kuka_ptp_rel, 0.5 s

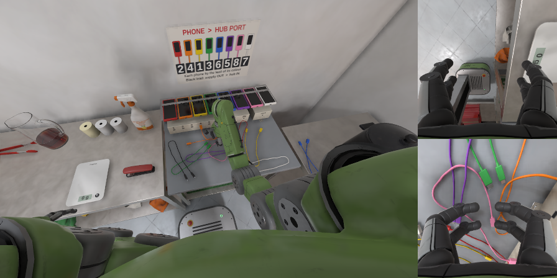R joints -5 7 24 83 118 152 108, 509 -152 41, -1 3 -100, 97 25 0, 23, tips 18 -20 130, 18 20 131, -18 20 130, -18 -19 130. L joints 72 -30 79 62 122 145 -132, 194 545 93, 0 0 -100, 100 -4 0, 124, tips 18 70 147, 18 -70 147, -18 -70 147, -18 70 147. Torso joints 707. Base. Camera 100 -12 739, 52 -11 -85, -20 -98 0

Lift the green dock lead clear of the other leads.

R: PTP_REL {A1 0.71, A2 -7.03, A3 0.05, A4 8.84, A5 2.87, A6 4.67, A7 5.72}
R: GRIP(27.9)
L: PTP_REL {A1 -12.27, A2 -0.72, A3 1.98, A4 0.35, A5 -3.24, A6 4.42, A7 6.62}
L: GRIP(88.0)
L: SET_thumb({thumb_x 0.0, thumb_y -11.2, thumb_z 0.3})
L: SET_index({index_x 0.0, index_y 17.3, index_z 0.4})
L: SET_middle({middle_x 0.0, middle_y 17.3, middle_z 0.4})
L: SET_ring({ring_x 0.0, ring_y -17.3, ring_z 0.4})
